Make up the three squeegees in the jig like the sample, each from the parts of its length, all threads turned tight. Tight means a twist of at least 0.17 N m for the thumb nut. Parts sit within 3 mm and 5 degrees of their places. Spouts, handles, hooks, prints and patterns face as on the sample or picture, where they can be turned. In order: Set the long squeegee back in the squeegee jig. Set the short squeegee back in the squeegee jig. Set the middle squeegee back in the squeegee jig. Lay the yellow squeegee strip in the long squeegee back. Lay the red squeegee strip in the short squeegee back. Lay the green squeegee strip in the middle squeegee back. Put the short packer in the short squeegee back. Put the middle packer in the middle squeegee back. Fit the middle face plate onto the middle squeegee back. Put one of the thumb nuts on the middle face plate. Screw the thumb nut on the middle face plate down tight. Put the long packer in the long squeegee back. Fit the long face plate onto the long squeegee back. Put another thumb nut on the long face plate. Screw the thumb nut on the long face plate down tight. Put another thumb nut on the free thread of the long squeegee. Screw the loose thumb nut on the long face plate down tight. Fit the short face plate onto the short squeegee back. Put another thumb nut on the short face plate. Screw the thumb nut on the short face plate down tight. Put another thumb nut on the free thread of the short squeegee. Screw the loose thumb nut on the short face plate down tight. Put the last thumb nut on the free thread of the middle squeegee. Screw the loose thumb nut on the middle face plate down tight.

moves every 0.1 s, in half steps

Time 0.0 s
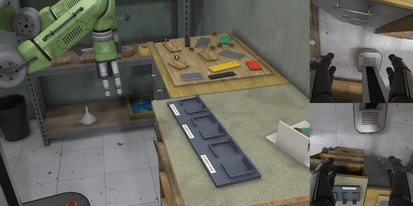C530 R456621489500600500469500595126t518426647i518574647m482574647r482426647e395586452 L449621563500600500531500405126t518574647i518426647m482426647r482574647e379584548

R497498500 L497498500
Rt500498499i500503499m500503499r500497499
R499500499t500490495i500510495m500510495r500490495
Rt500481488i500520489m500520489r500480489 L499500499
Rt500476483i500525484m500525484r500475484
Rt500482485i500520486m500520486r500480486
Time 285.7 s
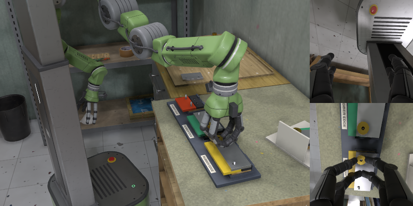C530 R538637428500600500594500534016t517484646i518516646m482505642r482495642e491586488 L397729616464591478553500415126t518574647i518426647m482426647r482574647e374615608

Rt502528486i499462477
hold
Rt502522490i499470484m500478487r500522487
Rt500508497i500489496m500492496r500508496
Rt499500500i500500501m500501500r500499500
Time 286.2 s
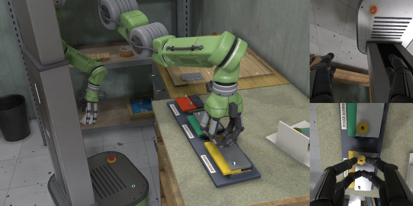C530 R538636428500600500594500533017t517484646i518517646m482506643r482495643e491586488 L397729616464591478553500415126t518574647i518426647m482426647r482574647e374615608

Rt500499500i500501500
Rt500498500i500501500m500501500r500499500
Rt500498500i500501499m500501500r500498500
Rt500495500i500504500m500507501r500493501
Rt501494500i500505499m500511502r500488502
Rt501497500i500504500m500512503r500488503
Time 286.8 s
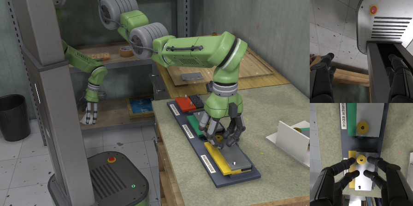C530 R538637428500600500595500532030t517477646i518523646m482514644r482486644e491586488 L397729616464591478553500415126t518574647i518426647m482426647r482574647e374615608

Rt501499500i500501500m500510502r500490502
R499496501m500506502r500494502
R499494501t501500500m500504501
R499488501r500498501
R499480501
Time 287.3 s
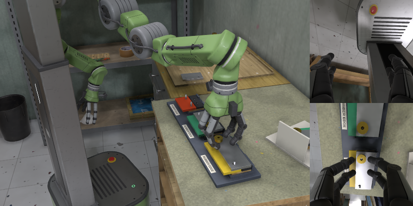C530 R538635428500600500595500532030t518477646i518523646m482522647r482478647e491586488 L397729616464591478553500415126t518574647i518426647m482426647r482574647e374615608

R499474501
R499476501
R499482501
R500490503
hold
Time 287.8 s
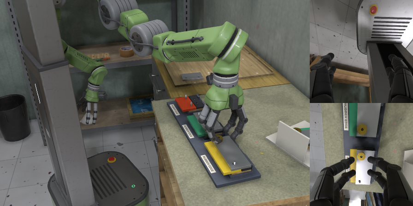C530 R538631428500600500595500533030t519477646i518523646m482523647r482477647e491584488 L397729616464591478553500415126t518574647i518426647m482426647r482574647e374615608

hold
hold
R499498507500498500500t500499500i500502500m500502500r500498500
R500496517500492500500
R504496542500482500500
R509494569499472499500
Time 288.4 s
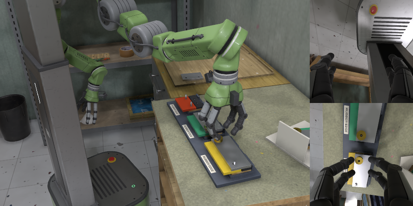C530 R539631434500600500591500541033t519476646i518525646m482524647r482476647e491585490 L397729616464591478553500415126t518574647i518426647m482426647r482574647e374615608

R514494602499460501500
R517492624500450500500
R520492641500444500500
R520492647501440501500e476500583 Le499500501
R522494648501438501500e474484580 Le499500501
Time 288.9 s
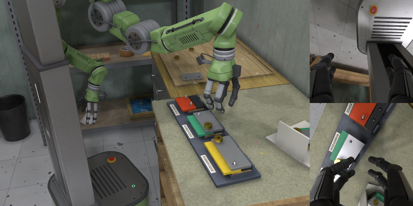C530 R544629467500600499563500578033t519476646i518525646m482525647r482476647e486590510 L397729616464591478553500415126t518574647i518426647m482426647r482574647e374615608

R522494648501438501500e475486573
R522494651501438501500e476492566 Le504498501
R522494648501438501500e479490560 Le503500500
R520498649503440500500e480486553 Le499504499
R522498648503440500500
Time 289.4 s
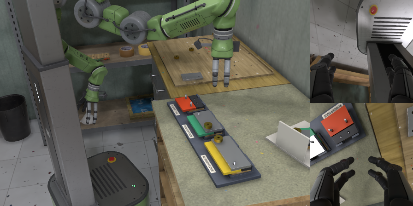C530 R550628505500600499514501599033t519476646i518525646m482525647r482476647e480587527 L397729616464591478553500415126t518574647i518426647m482426647r482574647e374615608

R520500649503438500500
R522500648501438501500
R522500648501440501500
R522500648503438500500
R522504648503438500500
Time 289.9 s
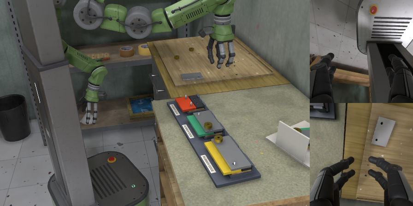C530 R555628543500600499460501592033t518476646i518525646m482525647r482476647e481586538 L397729616464591478553500415126t518574647i518426647m482426647r482574647e374615608

R522504648501440499500
R520506649501440499500
R520506649503438500500
R522506648503438500500
R522506648503438500500
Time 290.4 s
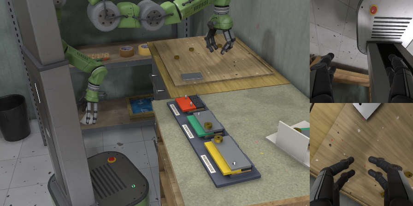C530 R561630580499600499418500558033t518476646i518525646m482525647r482476647e491584551 L397729616464591478553500415126t518574647i518426647m482426647r482574647e374615608

R522508648501440499500
R522508648503440497500
R522508645504440498500
R520508638504442498500
R517506624503450497500
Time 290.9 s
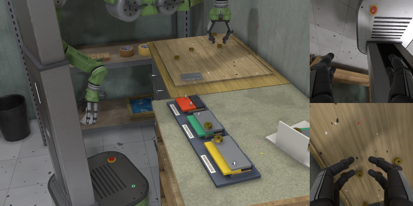C530 R567633617499600499400499509033t518476646i518525646m482525647r482476647e503576571 L397729616464591478553500415126t518574647i518426647m482426647r482574647e374615608

R515506606503456497500
R512502578501468499500
R507500554501478499500
R505498530504488498500
R502500513504494498500
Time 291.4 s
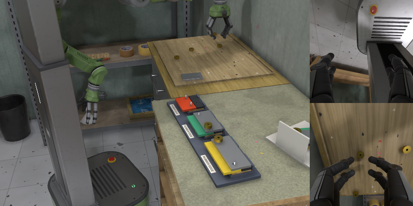C530 R569634633500600499401500487033t519476646i518525646m482525647r482476647e510567584 L397729616464591478553500415126t518574647i518426647m482426647r482574647e374615608

R500498503501498499500
hold
hold
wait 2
R500498497
R500498494
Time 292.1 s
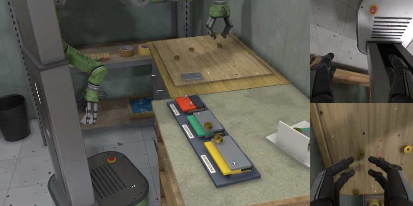C530 R570634633500600500401500486033t519476646i518525646m482525647r482476647e510567584 L397729616464591478553500415126t518574647i518426647m482426647r482574647e374615608

hold
hold
hold
R497506497
R497512497
R497522497
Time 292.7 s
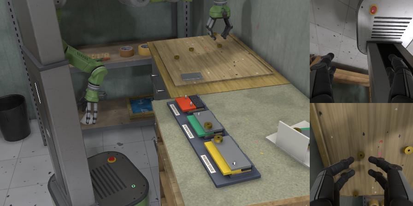C530 R569636633500600500401500486033t518476646i518525646m482525647r482476647e510568584 L397729616464591478553500415126t518574647i518426647m482426647r482574647e374615608

R499528499
R499534499
R499532499
R499524499
R499516499
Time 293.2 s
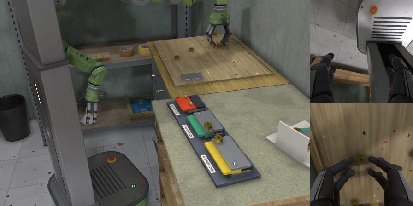C530 R570643633500600500401500486033t519476646i518525646m482525647r482476647e510570584 L397729616464591478553500415126t518574647i518426647m482426647r482574647e374615608

R499508499
hold
hold
Rt500502500i500498500m500498500r500503500
Rt500508500i500492500m500492500r500508500
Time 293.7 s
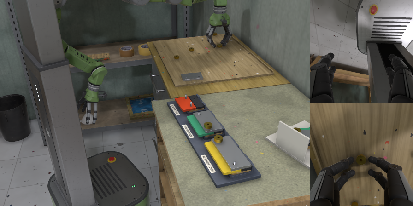C530 R570644633500600500401500486031t518477646i518524646m482524646r482476647e511570585 L397729616464591478553500415126t518574647i518426647m482426647r482574647e374615608

Rt500511500i500489500m500488500r500512500
Rt500508500i500492500m500491500r500508500
Rt500503499i500495498m500495498r500506498
Rt500505497i500490496m500493496r500507496
R497500497t500508496i500487495m500491496r500510495
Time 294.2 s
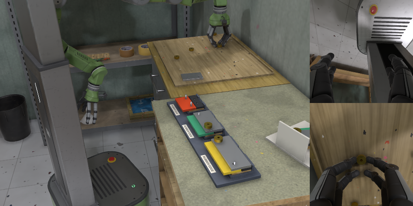C530 R570644633500600500401500486018t518483646i518518646m482512644r482489644e511570585 L397729616464591478553500415126t518574647i518426647m482426647r482574647e374615608

R497490497i500488496r500508497
R499476499t500509497i500487496m500495498r500506498
R499458499m500497499
R497448497
R497442497
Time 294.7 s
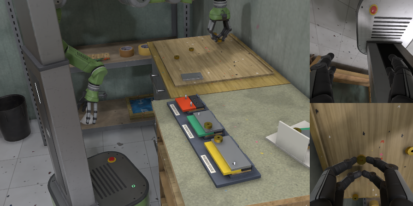C530 R569636633501600500401501486017t519484646i518517646m482507643r482494642e510569584 L397729616464591478553500415126t518574647i518426647m482426647r482574647e374615608

R500444497
R499460499
R499476499
R499488499
hold
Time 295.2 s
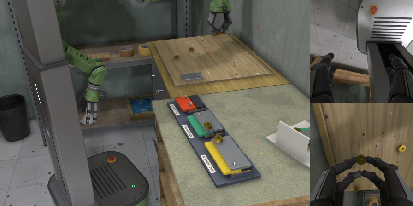C530 R570629633500600500401500486017t519484646i518517646m482507643r482494642e510566584 L397729616464591478553500415126t518574647i518426647m482426647r482574647e374615608

hold
hold
B497498500
B489494500
B478487500
B466481500
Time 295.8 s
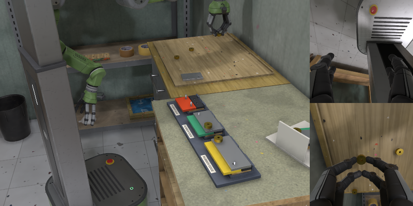C530 R567629628500600499401500486017t519484646i518517646m482507643r482494642e507565580 L394730611464590477553500415126t518574647i518426647m482426647r482574647e372614603

B456475500
B448471499
B444468499
B443467500
B445468500
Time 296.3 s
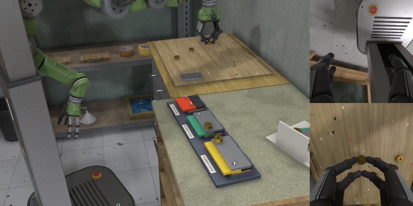C530 R551628598500600500401500486017t519484646i518517646m482507643r482494642e493566553 L379729582464591478553500415126t518574647i518426647m482426647r482574647e357614577

B449471500
B455475500
B464479500
B474485500
B486492500
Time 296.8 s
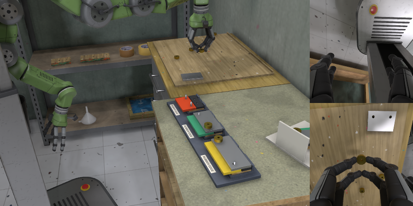C530 R541628578500600500401501486017t519484646i518517646m482507643r482494642e482565531 L368729562464591478553500415126t518574647i518426647m482426647r482574647e346615555

hold
hold
hold
hold
hold
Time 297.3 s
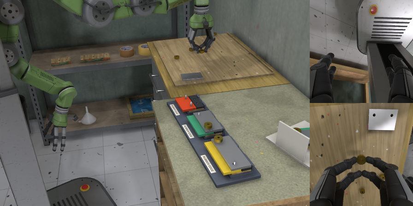C530 R541629580500600499401500486017t518484646i518517646m482507643r482494642e481565530 L369730563464591477553500415126t518574647i518426647m482426647r482574647e346615554

hold
hold
hold
hold
hold
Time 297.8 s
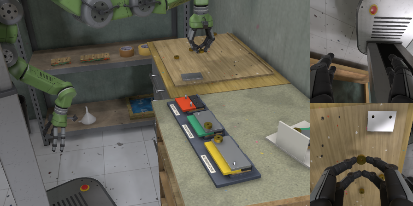C530 R541629579500600500401500486017t519484646i518517646m482507643r482494642e481565530 L368729563464591478553500415126t518574647i518426647m482426647r482574647e345615554

R498498493500498500500
R497496480500496500500
R496494458500490500500
R496494432500484500500
R496492402500476500500
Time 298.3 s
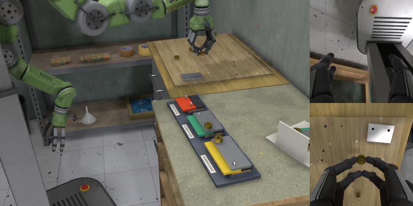C530 R541628569500600500403500478017t519484646i518517646m482507643r482494642e479569525 L368729563464591478553500415126t518574647i518426647m482426647r482574647e345615554

R496490380500470500500
R495490363500466500500
R495490357499464501500
R495492354499464501500
R495492354499464501500
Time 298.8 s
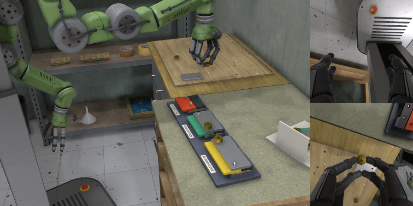C530 R540626534501600501414501449017t519484646i518517646m482507643r482494642e470575505 L368729562464591478553500415126t518574647i518426647m482426647r482574647e345615554

R494494356499464501500
R497496356497462500500
R495498354497462500500
R495498354497464500500
R495500354499464501500e489506451
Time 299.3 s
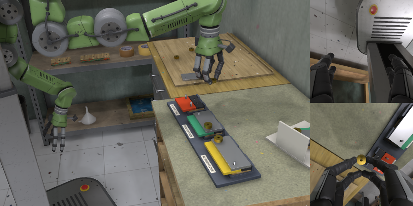C530 R539625497501600501435501424017t519484646i518517646m482507643r482494642e463574489 L368729562464591478553500415126t518574647i518426647m482426647r482574647e346615554

R495500354499464501500e496508452
R497502356497464500500e500512453 Le497500500
R495502357497462500500
R494506359497462500500
R495506357499464499500
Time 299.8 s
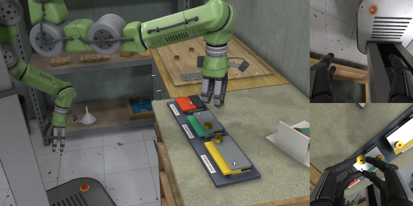C530 R538626460500600501463501407017t519484646i518517646m482507643r482494642e463575477 L368729562464591478553500415126t518574647i518426647m482426647r482574647e345615554

R495508357499464499500
R494508359497464500500
R494510362497464500500
R495508369499466499500
R496508380499470499500
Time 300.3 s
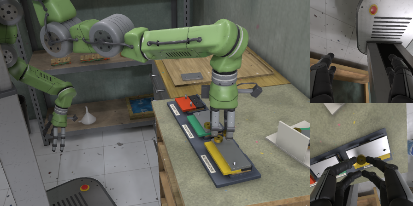C530 R537629424500600501493501400017t519484646i518517646m482507643r482494642e468571461 L368729562464591478553500415126t518574647i518426647m482426647r482574647e345615554

R496506400499474499500e523496447 Le500498500
R497504425499480499500e517498459
R497502451499486499500e512496473
R498500473497492500500e507496484
R498498487
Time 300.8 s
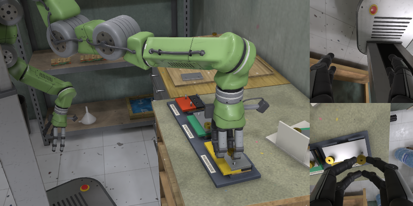C530 R536630409500600500507501400017t519484646i518517646m482507643r482494642e472570452 L368729562464591478553500415126t518574647i518426647m482426647r482574647e345615554

hold
hold
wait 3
R497498506
hold
hold
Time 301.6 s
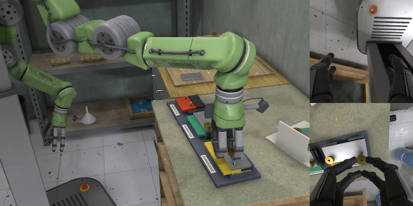C530 R536630409500600500507500400017t519484646i518517646m482507643r482494642e472570452 L368729562464591478553500415126t518574647i518426647m482426647r482574647e345615554

hold
R496496499
R494496497
R494496497
R494498497
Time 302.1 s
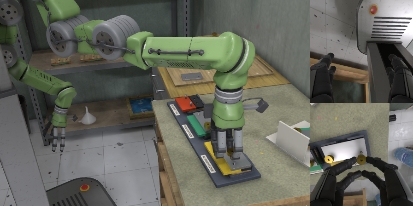C530 R536630408500600500507500400017t519484646i518517646m482507643r482494642e472570452 L368729562464591478553500415126t518574647i518426647m482426647r482574647e345615554

hold
hold
hold
R504502501
R511506503
R511512503500500497500
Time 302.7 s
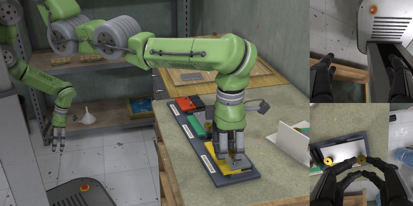C530 R537631408500600500507500400017t519484646i518517646m482507643r482494642e473570451 L368729562464591478553500415126t518574647i518426647m482426647r482574647e345615554

R509516503
R503520503
R501518501500500500500
R499514501
R499508501
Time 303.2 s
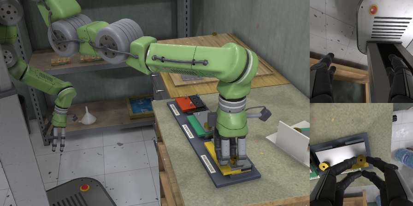C530 R538636408500600500507500400017t519484646i518517646m482507643r482494642e474572451 L368729562464591478553500415126t518574647i518426647m482426647r482574647e345615554

hold
hold
hold
R497500503500514500500
R499500507500532500500
R499498510500556500500
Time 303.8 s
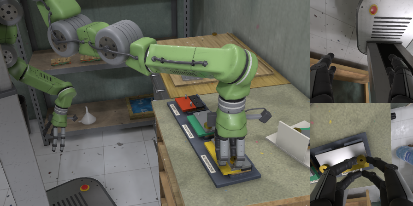C530 R538636409500600500496500400017t518484646i518517646m482507643r482494642e473573451 L368729562464591478553500415126t518574647i518426647m482426647r482574647e345615554

R502498513500574500500
R505500515500594500500
R507500515500606500500
R510498515500614500500
R513498512500614500500
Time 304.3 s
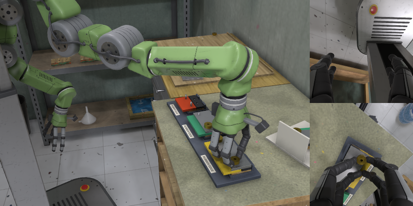C530 R540636412500600500423500436017t518484646i518517646m482507643r482494642e474577453 L368729562464591478553500415126t518574647i518426647m482426647r482574647e345615554

R514500508501616499500
R516498504501614499500
R516498501500614500500
R517498497500616500500
R515500493501616499500
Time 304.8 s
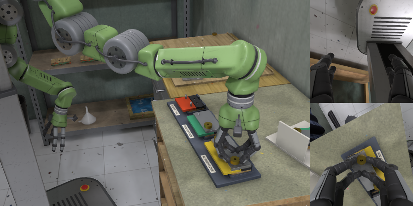C530 R544636413500600500405500532017t518484646i518517646m482507643r482494642e478580452 L368729562464591478553500415126t518574647i518426647m482426647r482574647e345615554

R514498491501614499500
R510498487500614500500
R508500486500614500500
R504500484500614500500
R500498483501616499500
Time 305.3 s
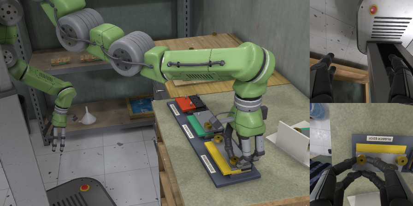C530 R547637409500600500478500598017t518484646i518517646m482507643r482494642e481580449 L368729562464591478553500415126t518574647i518426647m482426647r482574647e345615554

R497500483501616499500
R494500483500614500500
R490498485500614500500
R487498488500614500500
R484500490500616500500
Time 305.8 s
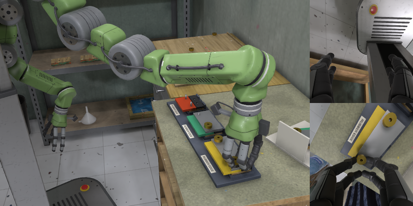C530 R546637405500600500572500569017t518484646i518517646m482507643r482494642e481582447 L368729562464591478553500415126t518574647i518426647m482426647r482574647e345615554

R481500493500614500500
R480500498501616499500
R479500499500616500500
R480500503500614500500
R482500508500614500500
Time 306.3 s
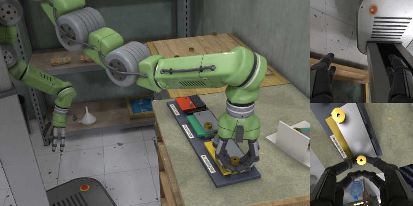C530 R541637404501600500597499474017t518484646i518517646m482507643r482494642e478586447 L368729562464591478553500415126t518574647i518426647m482426647r482574647e345615554

R483500512500614500500
R485500513501612501500
R489500512503592500500
R493500510500568500500
R496498507500536500500
